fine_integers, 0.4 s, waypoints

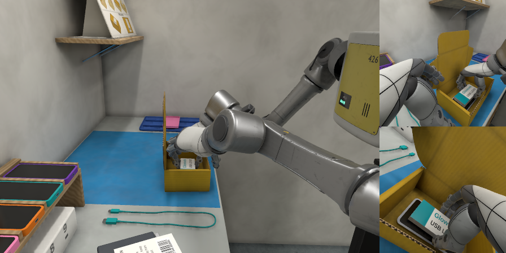R 594 -67 885, 0 0 -100, 100 8 0, 44, tips 14 20 134, 25 80 135, 6 80 135, -11 80 131. L 567 97 1001, -14 -59 -80, -90 41 -15, 91, tips 10 2 134, 25 -105 135, 7 -105 135, -12 -105 131. Base. Camera 591 745 1316, 0 -94 -34, -100 -1 3
59447,-6665,88538,21361,23036,-15,4379,1363,2039,13391,2458,8050,13536,630,8026,13527,-1127,7959,13150,56712,9720,100105,13595,-22338,6318,9110,993,243,13375,2475,-10466,13545,670,-10508,13483,-1155,-10548,13146,0,0,0

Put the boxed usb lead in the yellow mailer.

59450,-6865,88138,21314,23047,-75,2936,1464,5043,12590,2384,6311,13137,658,7103,13214,-1119,7514,13069,56778,9727,100029,13600,-22342,6316,9213,978,215,13363,2470,-10430,13542,702,-10523,13493,-1152,-10491,13143,96,-16,0
